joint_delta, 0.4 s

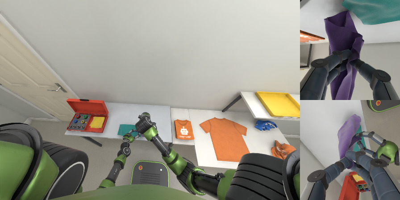R joints -50 0 113 -33 -78 -115, 418 96 292, 14 24 -96, -97 24 -8, 0, tips 0 -5 144, 12 1 147, -12 2 147. L joints -8 -29 88 -121 -17 19, 405 142 123, 71 -53 -47, 60 80 0, 0, tips 0 6 147, 12 -5 148, -12 -7 147. Torso joints 840. Base. Camera 105 7 1036, 59 5 -81, 8 -100 0

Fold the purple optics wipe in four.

R500500500500500499500t500520489i500484491m500482490 L503503493484500515500t500484492i500514494m500513495 B500500500
